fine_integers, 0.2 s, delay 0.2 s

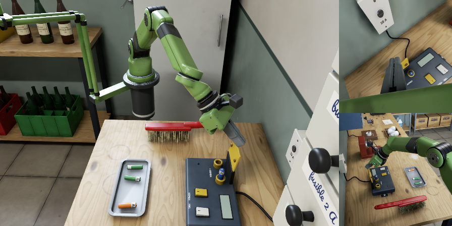R 643 -148 161, 66 24 -71, 33 -94 0, 0. Camera 896 -649 654, -59 55 -59, 68 73 0
64271,-14824,16063,-27514,-4677,-11274,13

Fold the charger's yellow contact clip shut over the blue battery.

65432,-13448,14540,-27560,-4968,-11000,0
